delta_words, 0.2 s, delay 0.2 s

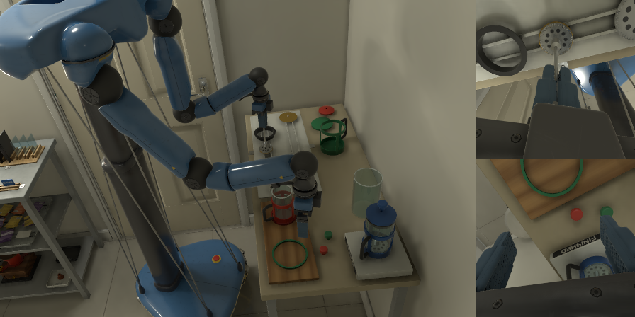R 89 944 826, 0 100 0, 27 0 96, 94. L -14 988 1421, 0 100 0, -39 0 -92, 5. Base. Camera 1136, -8 63 77, 99 12 0

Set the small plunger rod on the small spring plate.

R right 0 L down 9 close 5 B500500500
